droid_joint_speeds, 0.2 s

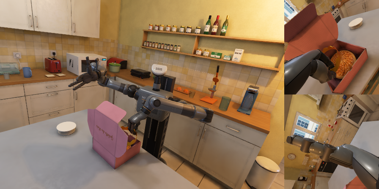R joints 67 85 -28 99 -100 42 -48, 636 -178 428, 58 81 10, 78 -51 -36, 96, tips 122 4 51, 28 100 124, 6 153 101, -21 139 104. L joints 83 79 -60 111 -91 68 -150, 516 105 142, 0 1 -100, -91 42 1, 0, tips 17 -39 123, 24 -57 124, 6 -54 124, -13 -54 121. Torso joints 521. Base. Camera 1199 519 677, -82 -46 -34, -53 84 13

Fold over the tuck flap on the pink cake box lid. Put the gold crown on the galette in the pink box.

[0.27, -0.17, -0.24, 0.03, -0.70, 0.57, 0.94, 0.00, 0.000, 0.000, 0.000, 0.000, 0.000, 0.000, 0.000, 0.000, 0.000, 0.000, 0.000, 0.000, 0.03, -0.31, -0.03, -0.16, -0.05, -0.01, -0.10, 1.00, 0.000, 0.000, 0.000, 0.000, 0.000, 0.000, 0.000, 0.000, 0.000, 0.000, 0.000, 0.000, 0.000, 0.000, 0.000, 0.00]
